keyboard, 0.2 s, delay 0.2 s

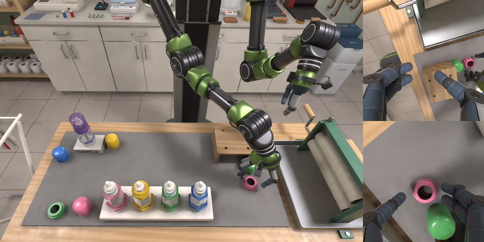R 269 681 326, -8 98 -15, -87 0 49, 60, tips 0 -39 145, 12 38 146, -12 38 147. L 383 500 515, 0 100 0, -36 0 -93, 36, tips 0 27 145, 12 -27 147, -12 -26 147. Base. Camera 734, 1 75 66, 100 -2 0

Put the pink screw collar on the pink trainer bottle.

R> d1 f5 x11 thumb 0 2 0 index 0 -2 0 middle 0 -2 0
